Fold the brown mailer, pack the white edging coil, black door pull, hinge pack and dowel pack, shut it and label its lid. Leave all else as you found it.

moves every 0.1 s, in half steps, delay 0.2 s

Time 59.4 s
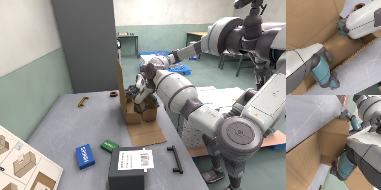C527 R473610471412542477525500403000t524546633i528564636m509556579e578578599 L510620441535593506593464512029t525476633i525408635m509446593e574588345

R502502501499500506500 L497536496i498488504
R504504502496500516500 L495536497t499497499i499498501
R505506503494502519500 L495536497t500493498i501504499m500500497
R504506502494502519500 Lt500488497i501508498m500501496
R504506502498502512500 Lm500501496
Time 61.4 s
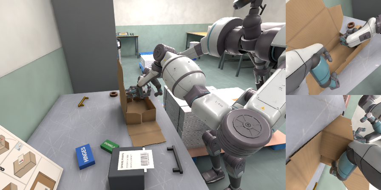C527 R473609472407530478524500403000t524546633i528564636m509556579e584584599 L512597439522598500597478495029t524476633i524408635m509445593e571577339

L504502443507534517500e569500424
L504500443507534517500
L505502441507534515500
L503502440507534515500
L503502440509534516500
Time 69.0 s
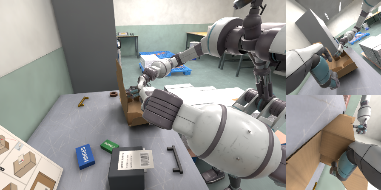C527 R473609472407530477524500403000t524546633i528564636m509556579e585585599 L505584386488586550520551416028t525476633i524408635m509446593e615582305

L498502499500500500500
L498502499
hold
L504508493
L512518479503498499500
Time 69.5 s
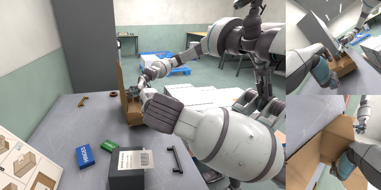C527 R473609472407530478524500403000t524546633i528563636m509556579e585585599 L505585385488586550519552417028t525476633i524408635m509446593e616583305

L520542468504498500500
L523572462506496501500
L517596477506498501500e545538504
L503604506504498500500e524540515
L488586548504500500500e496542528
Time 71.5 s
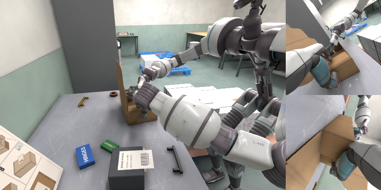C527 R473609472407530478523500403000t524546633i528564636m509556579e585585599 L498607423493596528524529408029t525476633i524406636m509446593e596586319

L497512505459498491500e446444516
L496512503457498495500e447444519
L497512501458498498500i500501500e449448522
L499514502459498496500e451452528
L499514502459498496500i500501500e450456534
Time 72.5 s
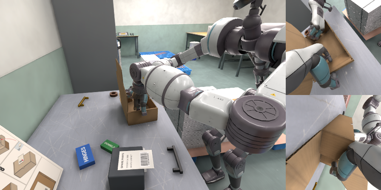C527 R473609472407530478523500403000t524546633i528564636m509556579e585585599 L498614421502591458528459413028t525476633i524408635m509446593e570562331

L496508498461496497500
L498508499464496499500
L498506499475496500500
hold
L498502499
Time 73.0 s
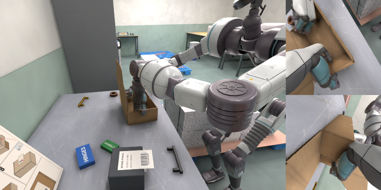C527 R473609472407530478523500403000t524546633i528564636m509556579e585585599 L498615419505572431530433432029t524477633i525408635m509446593e560555343

L498502499498500499500
Lt500498499
Lt500499500i500501501
L497502501i500505501
L498504504500500500500i501508501
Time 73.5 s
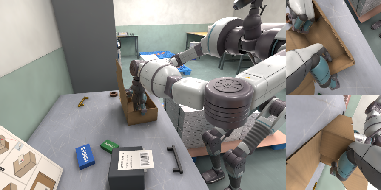C527 R473609472407530478523500403000t524546633i528563636m509556579e585585599 L498615419506570429530431434029t524477634i525408635m509446593e559554345

L498504504i501511500
L498504504500500500500t500499499i502513500
L499504502500500500500i502513499e500494500
Lt500494499i501503498
L501502498500502500500t500486496i501507495m500500497
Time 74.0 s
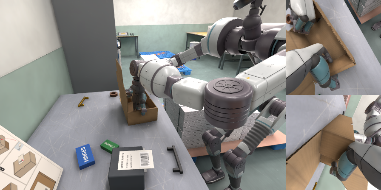C527 R473609472407530478524500403000t524546633i528563636m509556579e585585599 L498615420505571430530432433028t524479635i525415637m509446593e559554345

L501504498t501479494i502512493m500501496
L501502498502500501500t501480494i502513494m500500496
L500504500503500499500t502479493i502514496m500500496
L502504501t502479493m500500496
L502504501500502500500t502480493i501509499m500500496
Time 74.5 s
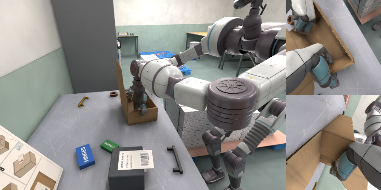C527 R473609472407530478524500403000t524546633i528563636m509556579e585585599 L498614419504573432531434431018t524473634i527423631m509446588e560553344

L501504503500502500500m500500496
L500506504m500500496
Lm500500496
L499508506498500499500m500499497
Lt501488495i501507497
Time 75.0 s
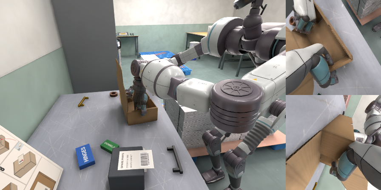C527 R473609472407530478524500403000t524545633i528563636m509556579e585585599 L498614418503575434530436430008t524466633i527428632m509446582e561554341

Lt501487494i501509496m500498499
L500508509498500499500t501483493i502512496
hold
hold
L500508504t501491496i501506498
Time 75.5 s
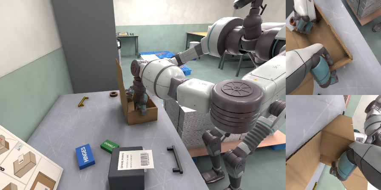C527 R473609472407530478523500403000t524545633i528563636m509556579e585585599 L498614418503575434530436429007t525464634i528429632m509444579e561554341

L502508501t500500499i500500499
L503508499i500499499
L504508497498500499500t500501499
L502498496507500499500i500499501
L502488496519502499500t501501500i500498501
L502480496529504497500t500505500i499494501m500500501
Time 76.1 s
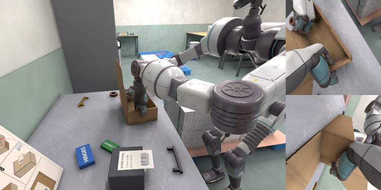C527 R473609472407530478523500403000t524546633i528563636m509556579e585585599 L499614418503575434530436429009t524466633i528429631m509444579e562554340

L500478496534504496500t500509501i498486501m500501506
L500478496531504497500t499509500i497483502m500500507
L500482496529502497500t499507502i498487502m500500507
L501488494526502498500t500502500m500500507
L500492491528502499500m500501506
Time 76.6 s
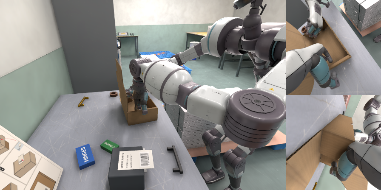C527 R473609472407530478524500403000t524545633i528563636m509556579e585585599 L499610418503589455526456414027t524476634i525412634m509444585e568558332

L502494488531500501500m500501504e542524461
L503492486534500500500t500499499
L504492484534500500500m500500501
L502496488529502502500
L501508494516500500500
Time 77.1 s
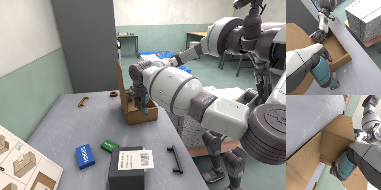C527 R473609472407530478524500403000t524545633i528563636m509556579e585585599 L500608417503597477525477406029t524476634i525408635m509446592e578564323

L499518497
L499526502
Rt502516492 L499526502500500500500
L499534497
L500538496m499499504
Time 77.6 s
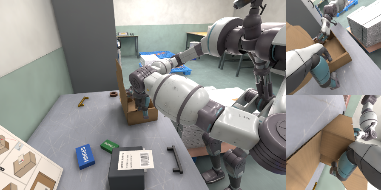C527 R473609472407530478524500403000t524546633i528563636m509556579e585585599 L500609416502599490525490404028t524476633i525408635m509446590e583569320

L500536496m499499505
L501534494497500496500
hold
Lm500499507
Lm500499508
R498508499t501508497i502490494 L501530494m500499509
R498504499t500501500i500499500 L501526494m499499510
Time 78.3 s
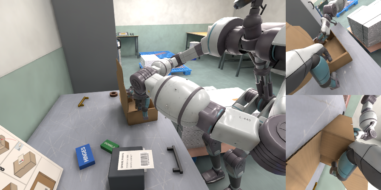C527 R473609472407530478524500403000t524545633i528563636m509556579e585585599 L500610417500600491525491404029t524476633i525408635m509446587e584571320

R496500498t500499500i500501500 L501524494m499499510
R496494498 Lm499499511
R496492498t500499500i500501500 Lm500499512
R498492499t500499499i500501500 Lm500498513
R500486500501500498500t500495499i500505500m500500501
R504472502503500490500t500491499i499511499m500499506
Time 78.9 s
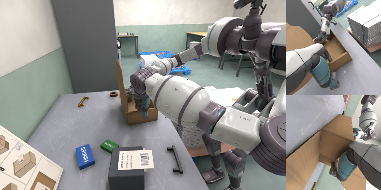C527 R473608472407528477524500403000t525544634i528565636m509556579e585585599 L500610416500600491525491404028t524476633i525408635m508447591e584570320

R505454507504500480500t499489501i498513499m500498509 Lm500496510
R508440514506500472500t500490502i498513499m500498509
R508444523508498465500t500490502i498511500m500500507e460382531
R504464530508496461500t500490502i499510500 Lm499495509
R498486538506496460500t499491504i499509500m500500503
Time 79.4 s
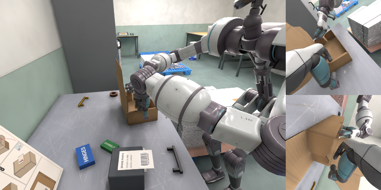C527 R476599473411539478524500403014t524532634i526579635m509554588e581573602 L500609416500600492525492404027t524476633i525408635m509448593e584570320

R491496545506496460500t499496502
R490502547506496460500t500499500m500500501
R490502547506496460500t501502497 Lm499496508
R491504545506496460500t501502496
R491504545506496460500t500502497
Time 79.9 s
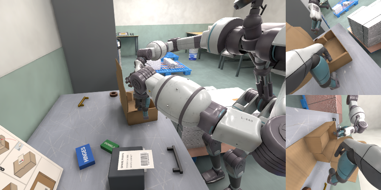C527 R477595482427565479526498404031t523521638i525592635m509554593e575552607 L500609416500600492525492404028t524476633i525408635m509447593e584571320

R489506544506496460500
R488510546507496458500
R488516546507498458500
R486524547509500459500
R486532547509500459500
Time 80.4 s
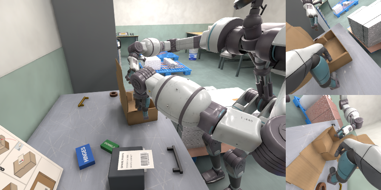C527 R477596494457588480529493405029t524524633i525592635m509554593e572555604 L500609416500600492525492404028t524476633i525408635m508446592e584571320

R486536547509500459500 Lm500496508
R485538544508500461500
R485540540508500461500
R487552536508500468500e471520473
R492568532e489516487
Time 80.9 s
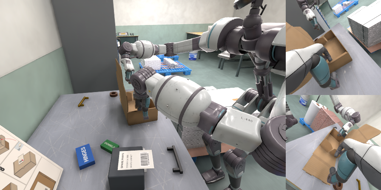C527 R477602506489598485527488404028t524524633i525592635m509554593e564563598 L500609416500600492525492404028t524476633i525408635m508446592e584571320

R494576524e504514497
R500574509
R499564497 Lm500497509
R499556490
R500540488
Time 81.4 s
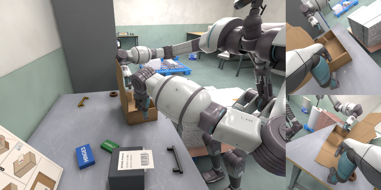C527 R476616513503599488525488404028t524524633i525592635m509554593e562567594 L500609416500600492525492404028t524476633i525408635m508446592e584571320

R499520486
R501506482 Lm499497510
R502506480
R500506484
R499506490
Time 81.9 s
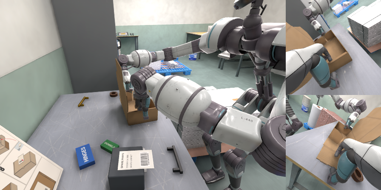C527 R477624510502599489525489404028t524524633i525592635m509554593e562571593 L500609416500600492525492404028t524476633i525408635m509446592e584571320

hold
hold
R498496495t500502500
R498484495496498498500
R499468490493498496500
R500458487489500496500t500503498
